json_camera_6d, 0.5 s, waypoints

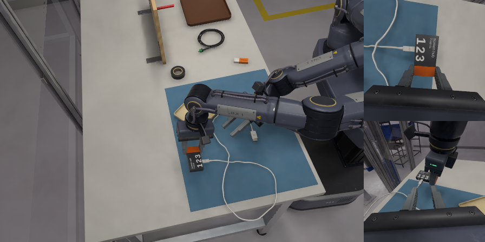R 155 27 962, -74 68 3, -59 -66 46, 30. L 36 95 996, -5 70 71, -98 9 -16, 44. Camera 1786, -7 -52 -85
{"right": {"position": [0.155, 0.027, 0.962], "rotation": [-0.335, -0.319, -0.886, -0.589, -0.664, 0.462], "gripper": 0.030}, "left": {"position": [0.036, 0.095, 0.996], "rotation": [0.171, 0.709, -0.685, -0.984, 0.086, -0.156], "gripper": 0.044}}

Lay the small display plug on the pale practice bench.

{"right": {"position": [0.125, 0.060, 0.958], "rotation": [-0.350, -0.334, -0.875, -0.528, -0.701, 0.479], "gripper": 0.030}, "left": {"position": [0.024, 0.080, 0.970], "rotation": [0.448, 0.631, -0.634, -0.885, 0.209, -0.417], "gripper": 0.034}}
